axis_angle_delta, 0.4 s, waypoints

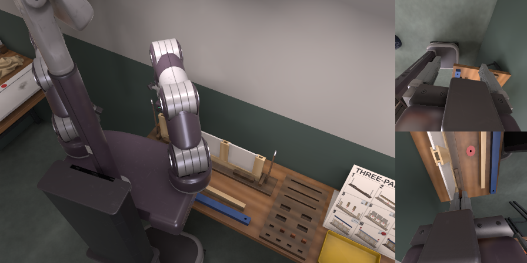R 397 41 249, 0 -2 -100, -99 17 0, 7. L 270 374 203, -1 -1 -100, 99 -17 -1, 94. Base. Camera -400 -393 1276, 58 22 -78, 34 -94 -2

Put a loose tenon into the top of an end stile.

right position: 4.0 5.8 -1.6; rotation: 0.94 -0.35 0.00 0.9; gripper: 0.0
left position: 0.0 0.0 0.0
base: 0.0 0.0 0.0
